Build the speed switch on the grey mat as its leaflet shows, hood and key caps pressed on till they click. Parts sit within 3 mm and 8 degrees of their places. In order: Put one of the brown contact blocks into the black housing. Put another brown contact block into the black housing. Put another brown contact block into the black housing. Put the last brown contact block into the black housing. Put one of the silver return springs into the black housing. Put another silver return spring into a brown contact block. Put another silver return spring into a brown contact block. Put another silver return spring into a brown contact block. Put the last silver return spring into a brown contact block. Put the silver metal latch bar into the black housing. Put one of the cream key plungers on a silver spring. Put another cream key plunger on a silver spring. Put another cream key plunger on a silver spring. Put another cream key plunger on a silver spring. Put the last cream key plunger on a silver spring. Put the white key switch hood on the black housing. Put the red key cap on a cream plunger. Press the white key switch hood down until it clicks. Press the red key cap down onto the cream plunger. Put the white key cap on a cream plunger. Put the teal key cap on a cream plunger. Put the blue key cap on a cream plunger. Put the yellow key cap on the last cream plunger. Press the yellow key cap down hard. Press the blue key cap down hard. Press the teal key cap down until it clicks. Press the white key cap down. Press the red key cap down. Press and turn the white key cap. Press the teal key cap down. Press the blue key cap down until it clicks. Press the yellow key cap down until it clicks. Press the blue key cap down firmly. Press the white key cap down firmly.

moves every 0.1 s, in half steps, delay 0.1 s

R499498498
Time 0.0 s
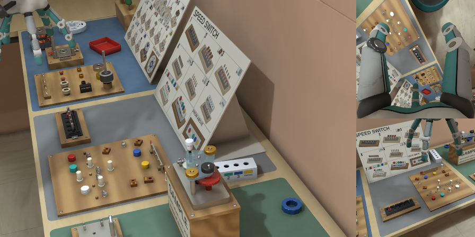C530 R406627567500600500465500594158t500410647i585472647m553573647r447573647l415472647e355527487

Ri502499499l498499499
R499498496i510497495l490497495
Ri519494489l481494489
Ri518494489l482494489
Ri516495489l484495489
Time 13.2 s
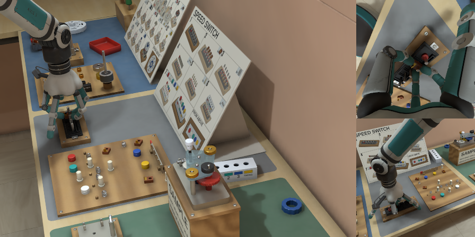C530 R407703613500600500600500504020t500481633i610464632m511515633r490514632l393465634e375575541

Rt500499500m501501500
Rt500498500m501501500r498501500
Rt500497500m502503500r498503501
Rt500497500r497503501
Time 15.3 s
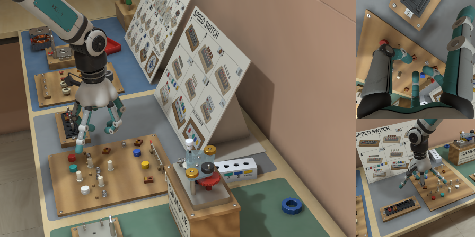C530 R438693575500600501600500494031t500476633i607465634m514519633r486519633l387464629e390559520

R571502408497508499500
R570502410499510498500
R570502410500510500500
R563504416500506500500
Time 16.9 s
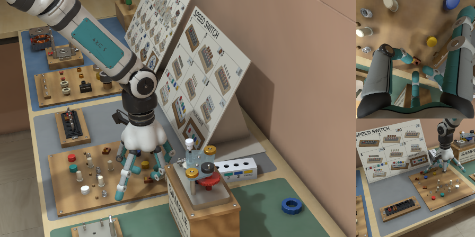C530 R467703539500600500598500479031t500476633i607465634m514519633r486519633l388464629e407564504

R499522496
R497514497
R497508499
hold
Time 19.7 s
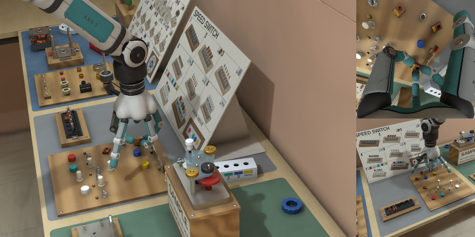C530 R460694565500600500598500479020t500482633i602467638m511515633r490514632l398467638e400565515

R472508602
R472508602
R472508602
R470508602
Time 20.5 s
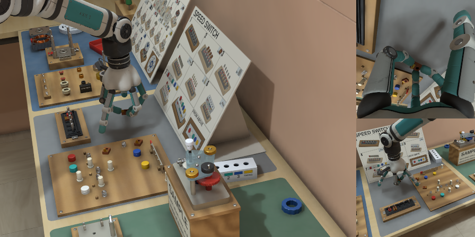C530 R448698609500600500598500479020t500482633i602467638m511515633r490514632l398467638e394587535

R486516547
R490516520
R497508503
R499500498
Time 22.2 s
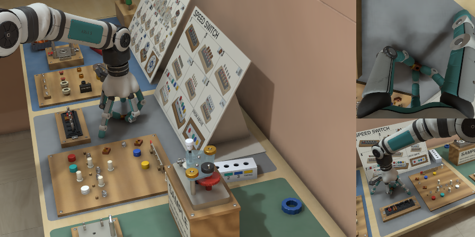C530 R446709619500600500598501479020t500482633i603466637m511515633r490514633l396467637e393607540

Rt500499500m500501500r500501500l501500500
Rm501501500r499501500l500500501
Rt500499499r499502499l501501501
Rt500498500m501501500r499502500l501500501
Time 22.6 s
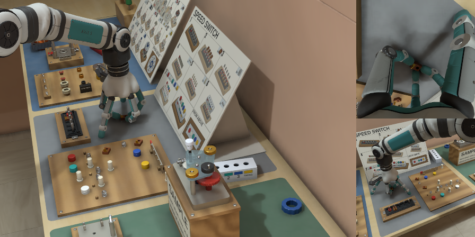C530 R446709619500600501598501479023t500481633i603466637m512516633r489515633l394466636e393607540

Rt500495500m502504500r497504500
R497502497t500496500l500500499
hold
hold
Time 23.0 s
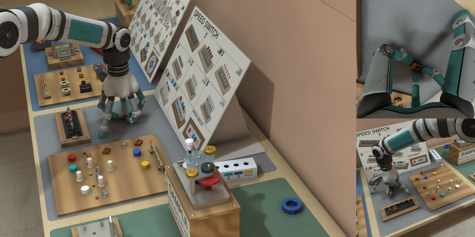C530 R446709619499600500598501479031t500476633i603466637m514519633r486519633l396467637e393607540

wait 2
R499496496l500500498
R499486496
R497468499499502498500
R496444501i502499498l497499497
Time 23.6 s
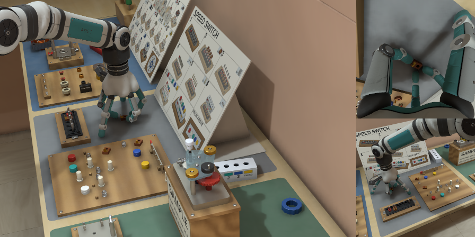C530 R446708619500600500598500479032t500476633i603467637m514520633r486519633l397467637e393606540

R496448499500502500500i506498495m500500499
R497474497500502500500i508497494l496498498
R497494497500502500500i507498495l493497495
Ri504499496
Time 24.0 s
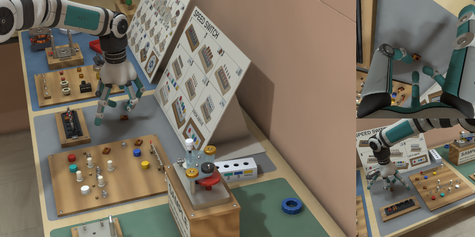C530 R445700619500600500597500477032t500476633i609464632m514520633r486519633l393465633e392599540

R499498498l496499497
Ri502500498
R499498496i502499498l499500499
Ri502499498
R499498496i503499497m500499500
R499510498i504499496
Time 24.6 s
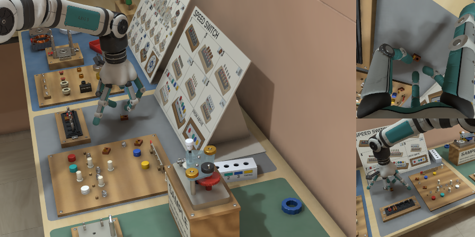C530 R445700619500600500597500477032t500476633i609464632m514520633r486519633l388464630e392600540

R499522498i504499496
R499528498
R499528498i502499498
R497526497
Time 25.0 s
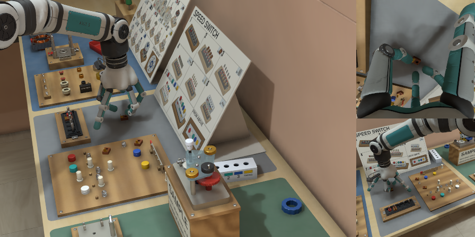C530 R446704619500600500597500477031t500476633i610465632m514519633r486519633l388464629e392604540

R497520497
R499512498i504499496
R499508498
hold
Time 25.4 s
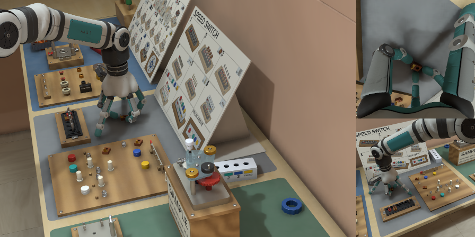C530 R446710619500600500597500477031t500476633i609464632m514519633r486519633l387464629e392608541

Ri503499498
hold
Ri503499497m500501500
Rt500502500m499499500r501499500
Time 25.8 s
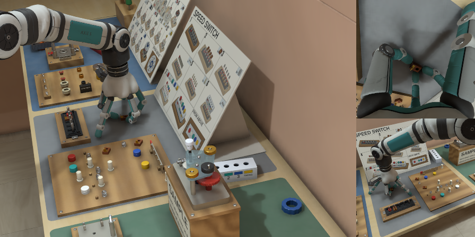C530 R446710619500600500597500477031t500476632i611464631m514519632r486519632l387464629e392609541

R499498496t500505500m497496500r503496500
R499496496
Rt500504500m497496500r503496500
Rt500504500m497496500r503496500
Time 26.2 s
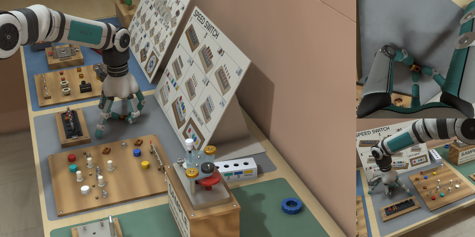C530 R446710619500600500597500477024t500480632i613463629m512516633r488517633l387464629e392608541

Rt500499500m500499500r501498500
Rt500501498i498501502m499499498r501499498l502500502
R497498497t500502498i495502504m499499498l504501503
Ri494502505m498498499r501499499l505502504
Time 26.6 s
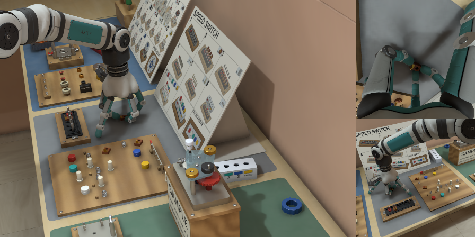C530 R446710619500600500597500477021t500481632i612464630m511515632r489515632l388464630e392608541

Rt500503499i494502505l506502505
R499494496i495501504l503501503
R498486494i495501504l503501503
R494476494i495501503l505501504
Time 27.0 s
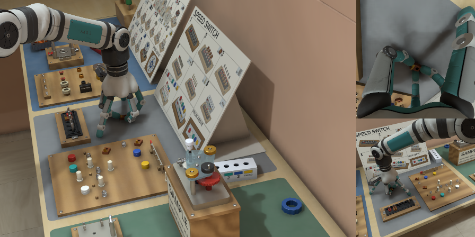C530 R446709619500600500597500477021t500482632i606466635m511515633r489515633l393465634e392608541

R476466485500498500500
R457460472
R440460458500496500500
R429466449500494500500
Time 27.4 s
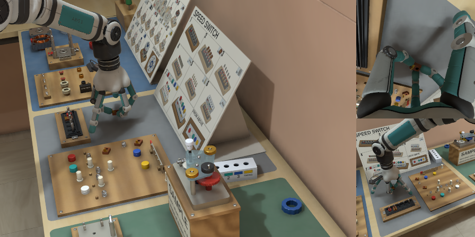C530 R439702615500600500598500478021t500482632i601467638m511515633r489515633l398466638e390594540

R421472445500492500500
R416472443498490501500
R419476444498490501500
R427482450498492501500
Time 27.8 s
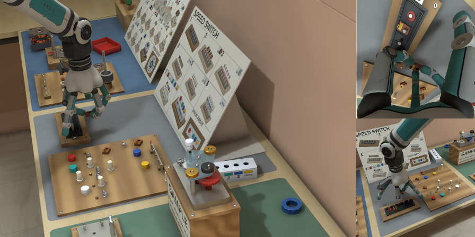C530 R422696603501600500599499485021t500482632i601467638m511515633r489515633l398466638e382571535

R446492463499494503500
R470504478499496503500
R488510489
R496504495
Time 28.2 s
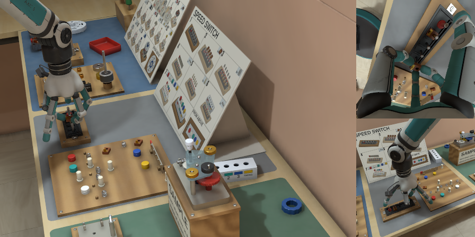C530 R412696597500600500599500489021t500482632i601467638m511515633r489515633l398466638e377562532

Ri500500501m498497498r502498499l501501500
hold
hold
R499498498500502500500
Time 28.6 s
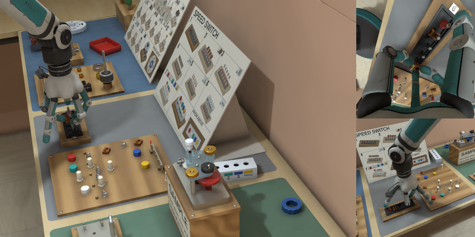C530 R412696597500600500599500489020t500482632i602467638m511515633r489515633l399467638e377562532

R499500498502508499500
R499504498502510499500t500501500i501500499
R499506498
R499506498
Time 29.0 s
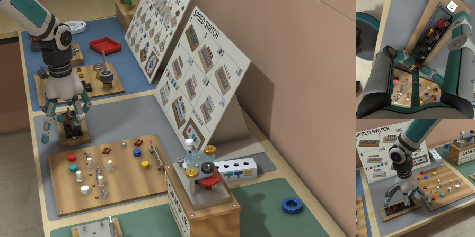C530 R412697597500600500599500484020t500481633i602467638m511515633r489515633l399467638e377563532

R499508498t500502499i499500500
R499510498
R499508498
R499504498
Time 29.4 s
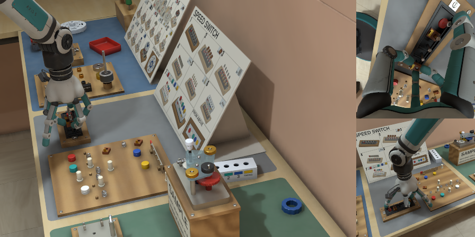C530 R412700597500600500599500484020t500481633i601467638m511514633r489514633l399467638e378564533

hold
hold
R499500496
R497504497i501500500m499498498r501499499l499500500
R497508499i502500499r501500499l498499499
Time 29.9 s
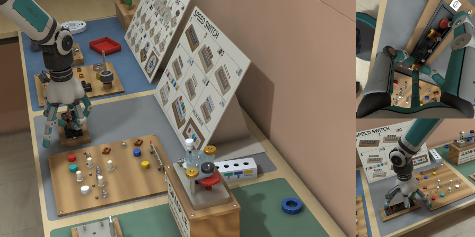C530 R412700597500600500599500484020t500481633i601467638m511514633r489514633l399467638e378565533

R497508499t500501499i503499498l497499498
R497508499i503499498m499499499l497499498
Ri503499498l497499498
Ri502499498l497499498
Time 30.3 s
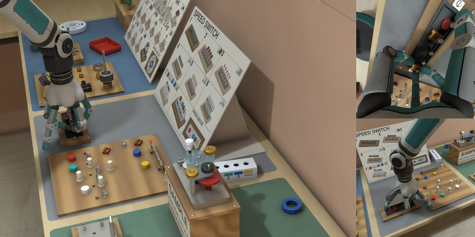C530 R412702597500600500599500484021t500481633i605466636m511515633r489515633l396466636e378566534

Ri502499499l498499498
Rl498499498
Rr500499500l499500499
Ri499500501m500499500r500499500l500500501
Rt500499500m501500500r500501500
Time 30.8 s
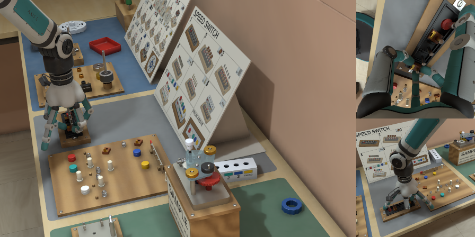C530 R412703597500600500599500484021t500481633i608465634m511515633r489515633l393465634e378566534

Ri499500500m501501500r500501500
Rt500498500i499501501r499501500
Rm501501500r499501500
Rt500497500m502503500r498503500
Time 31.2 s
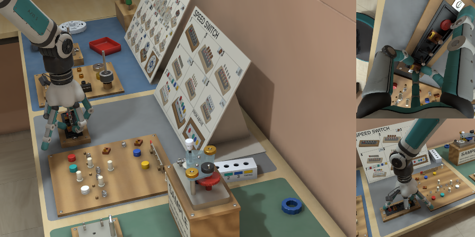C530 R412702597500600501599500484024t500480633i607466635m512516633r488516633l393465635e378566534

Rt500497500i499500500
Ri500499499
Ri499500500
Ri500499499
Ri501499498
